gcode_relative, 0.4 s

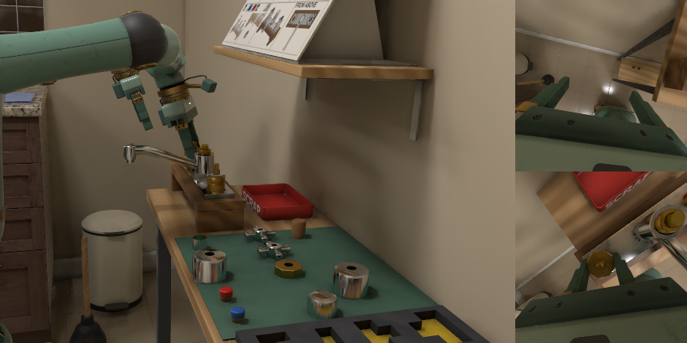R 551 53 93, 31 -12 -94, -38 -93 0, 42. L 473 309 119, 34 0 -94, 0 -100 0, 110. Base. Camera 298 -1183 385, 30 92 -25, 95 -30 4

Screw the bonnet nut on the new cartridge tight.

T1 G91 G1 X-1.2 Y0.3 Z-0.3 A-0.3 B-0.3 C-39.2 S32.2
